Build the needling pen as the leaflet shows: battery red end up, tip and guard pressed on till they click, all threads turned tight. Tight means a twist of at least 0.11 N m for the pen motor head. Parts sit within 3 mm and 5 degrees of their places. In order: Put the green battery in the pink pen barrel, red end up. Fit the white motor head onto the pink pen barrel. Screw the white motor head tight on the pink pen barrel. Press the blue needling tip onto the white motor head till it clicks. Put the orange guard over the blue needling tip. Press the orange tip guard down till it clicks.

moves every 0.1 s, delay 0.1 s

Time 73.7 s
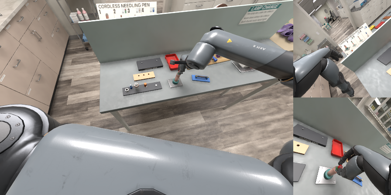C561 R549608351501600504519496598002t517534623i525559625m506545567r487541560e617548273 L432525360500600500509500400096t517513622i529394623m506393625r482393621e383518271 E510562

R500504500
hold
hold
R500500500500499500500t500503500i500496499
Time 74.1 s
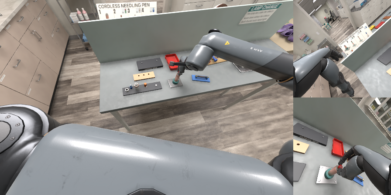C561 R549609351501600504520496598002t517534623i525559625m506545567r487541560e617548273 L432525360500600500509500400096t517513622i529394623m506393625r482393621e383518271 E510562

Rt500502500i500498500
R501497500t501500500i500501500
R501492500t500499500
R500485500500499500500t500498500i500502500
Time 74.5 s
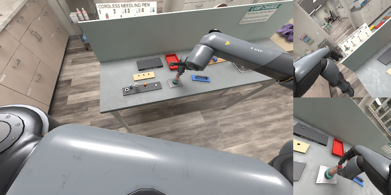C561 R549609351501600504519496598003t517533624i525560625m506545567r487541560e617548273 L432525360500600500509500400096t517513622i529394623m506393625r482393621e383518271 E510562

R498479499499497500500t500498500i500502500
R491473497499495500500t500496500i500504500
R482468496499494500500t500490500i501509500m500499504r500499503
R470469494499493500500t500485500i501514500m500500505r500499505
